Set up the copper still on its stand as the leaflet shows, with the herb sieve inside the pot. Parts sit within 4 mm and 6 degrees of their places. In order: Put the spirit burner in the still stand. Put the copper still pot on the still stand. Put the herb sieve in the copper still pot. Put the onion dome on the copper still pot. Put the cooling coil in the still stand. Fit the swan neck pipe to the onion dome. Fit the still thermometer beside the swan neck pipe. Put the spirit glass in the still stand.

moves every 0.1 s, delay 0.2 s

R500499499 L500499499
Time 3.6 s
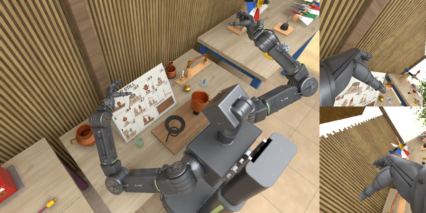C555 R594639475418511557556493582080t513490603i518589604m503590605r489590602l476588586e670683405 L461684409580512559559502419081t513510603i518411604m503411605r489410602l476412586e456735315

hold
Ri501500500r500491501l500498501
Rm501500500r500464495l502480506
Ri502500500m502500500r502447472l505455497
Rr502458456l506449473
Rr502482464l503470461
Rl501491469
Rl500500489
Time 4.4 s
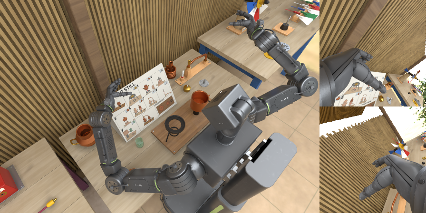C555 R594639475418511557556493582080t513490603i520589604m505590605r491534567l482534572e670683406 L461684409580512559559502419081t513510603i518411604m503411605r489410602l476412586e456735315

Ri500499500r500501496l501500496
R498504500500499500500t500506501i500492501m500494500
R494510503500498499500t500511501m500488500
R487521508499496497500t500508501i500493501
R480533513498494496500t500505500i500496500m500495500
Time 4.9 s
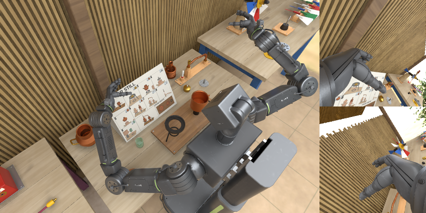C555 R594639475418511556556493583080t513491604i520586605m505588605r491534556l482532551e670683406 L461684409580512559559502419081t513510603i518411604m503411605r489410602l476412586e456735315

R473543517498492495500t500505501i500497500
R469550520497491494500t500515501i500493501m500494500r500500498l500500498
R467554522497490493500t500504500i500499500m500498500r500500499l500500499
R465556522497490493500t500509499i500496500m500494499r500500498l500501499
R465557523497490493500t500493499i500503499m500503500r500500501l500500501
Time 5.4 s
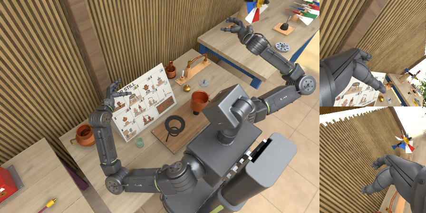C555 R585653481415517549549492587059t513505605i520576606m505577605r492534555l482533550e670684408 L461684409580512559559502419081t513510603i518411604m503411605r489410602l476412586e456735315

R465557523497490493500
R465556523497490493500t500492500
R465556522497490493500
R465556523496490493500
R465556523496490493500
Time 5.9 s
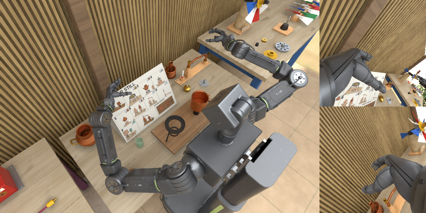C555 R570679492410528534533492594063t513502605i520577605m505578605r492534555l482533550e663688420 L461684409580512559559502419081t513510603i518411604m503411605r489410602l476412586e456735315

R465557523497490493500
R465556523497490493500
R466554522497490493500
R468550520497491494500
R473542517498493495500
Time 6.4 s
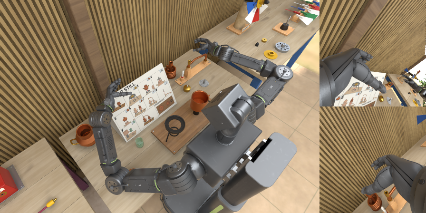C555 R557700501409537521520494598064t513501605i520578605m505578605r492534555l482533550e656693430 L461684409580512559559502419081t513510603i518411604m503411605r489410602l476412586e456735315

R480532513499495496500
R487520508499497497500
hold
hold
hold
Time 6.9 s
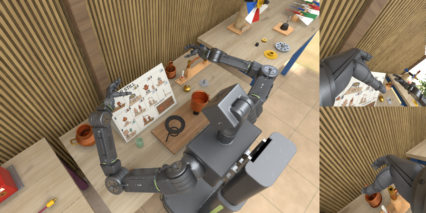C555 R546718508411544510509497600064t513501605i520578605m505578605r492534555l482533550e646701439 L461684409580512559559502419081t513510603i518411604m503411605r489410602l476412586e456735315

R500499499
hold
hold
hold
R501498498
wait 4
